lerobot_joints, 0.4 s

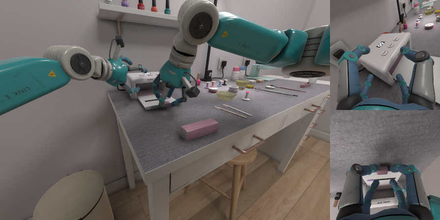R joints 53 57 -44 125 -128 90 -152, 482 -225 790, 46 6 -88, 67 63 39, 38, tips 0 -27 122, 24 0 121, 0 24 121, -28 0 122. L joints 63 1 -38 66 -144 30 -64, 625 -167 847, 58 -77 -26, -66 -64 40, 88, tips 0 51 123, 50 0 123, 0 -50 123, -48 0 123. Torso joints 295. Camera 160 -45 917, 80 -44 -41, -48 -88 0
{"right_j1.pos": 53.0, "right_j2.pos": 56.7, "right_j3.pos": -43.9, "right_j4.pos": 125.3, "right_j5.pos": -128.4, "right_j6.pos": 90.3, "right_j7.pos": -151.8, "right_grip.pos": 30, "right_thumb_x.pos": 0.0, "right_thumb_y.pos": -27.4, "right_thumb_z.pos": 121.9, "right_index_x.pos": 24.3, "right_index_y.pos": 0.0, "right_index_z.pos": 121.3, "right_middle_x.pos": 0.0, "right_middle_y.pos": 24.4, "right_middle_z.pos": 121.0, "right_ring_x.pos": -28.2, "right_ring_y.pos": 0.0, "right_ring_z.pos": 122.2, "left_j1.pos": 62.6, "left_j2.pos": 1.5, "left_j3.pos": -38.3, "left_j4.pos": 66.1, "left_j5.pos": -143.6, "left_j6.pos": 29.6, "left_j7.pos": -63.7, "left_grip.pos": 69, "left_thumb_x.pos": 0.0, "left_thumb_y.pos": 50.8, "left_thumb_z.pos": 123.0, "left_index_x.pos": 50.1, "left_index_y.pos": 0.0, "left_index_z.pos": 123.0, "left_middle_x.pos": 0.0, "left_middle_y.pos": -50.2, "left_middle_z.pos": 123.4, "left_ring_x.pos": -48.3, "left_ring_y.pos": 0.0, "left_ring_z.pos": 123.1, "t1.pos": 295.0}

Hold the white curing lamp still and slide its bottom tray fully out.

{"right_j1.pos": 58.3, "right_j2.pos": 59.4, "right_j3.pos": -39.5, "right_j4.pos": 128.8, "right_j5.pos": -119.9, "right_j6.pos": 95.8, "right_j7.pos": -149.7, "right_grip.pos": 42, "right_thumb_x.pos": 0.0, "right_thumb_y.pos": -32.7, "right_thumb_z.pos": 123.0, "right_index_x.pos": 33.3, "right_index_y.pos": 0.0, "right_index_z.pos": 122.4, "right_middle_x.pos": 0.0, "right_middle_y.pos": 33.2, "right_middle_z.pos": 122.6, "right_ring_x.pos": -33.0, "right_ring_y.pos": 0.0, "right_ring_z.pos": 123.0, "left_j1.pos": 55.4, "left_j2.pos": 5.8, "left_j3.pos": -35.1, "left_j4.pos": 84.8, "left_j5.pos": -149.1, "left_j6.pos": 41.0, "left_j7.pos": -59.4, "left_grip.pos": 70, "left_thumb_x.pos": 0.0, "left_thumb_y.pos": 50.8, "left_thumb_z.pos": 123.0, "left_index_x.pos": 50.5, "left_index_y.pos": 0.0, "left_index_z.pos": 123.0, "left_middle_x.pos": 0.0, "left_middle_y.pos": -50.5, "left_middle_z.pos": 123.4, "left_ring_x.pos": -50.3, "left_ring_y.pos": 0.0, "left_ring_z.pos": 123.1, "t1.pos": 295.5}
